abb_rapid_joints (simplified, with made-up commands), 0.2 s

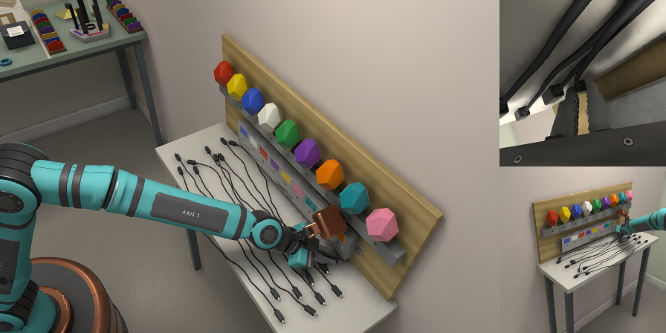R joints 7 20 98 -40 7 58, 995 -133 840, 82 -18 -55, 34 92 21, 11. Camera 682 -624 1761, 13 68 -72, 98 -18 0
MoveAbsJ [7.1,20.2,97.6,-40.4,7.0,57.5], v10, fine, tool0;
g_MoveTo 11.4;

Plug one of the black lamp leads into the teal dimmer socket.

MoveAbsJ [7.7,18.1,99.1,-34.5,7.1,51.3], v150, fine, tool0;
g_MoveTo 0.4;
